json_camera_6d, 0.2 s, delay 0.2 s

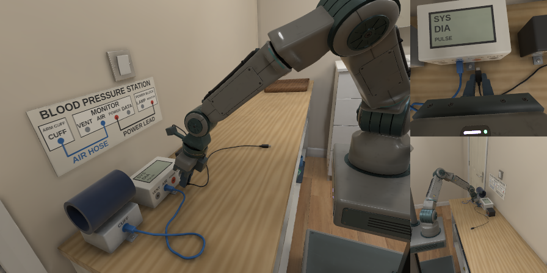R -62 139 657, -24 81 54, 46 -40 79, 14. Base. Camera 1210, -14 -91 -39
{"arm": {"position": [-0.062, 0.139, 0.657], "rotation": [-0.856, -0.438, 0.275, 0.459, -0.399, 0.794], "gripper": 0.014}, "base": [0.000, 0.000, 0.000]}

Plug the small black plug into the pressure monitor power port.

{"arm": {"position": [-0.068, 0.137, 0.659], "rotation": [-0.857, -0.437, 0.273, 0.458, -0.407, 0.790], "gripper": 0.000}, "base": [0.000, 0.000, 0.000]}
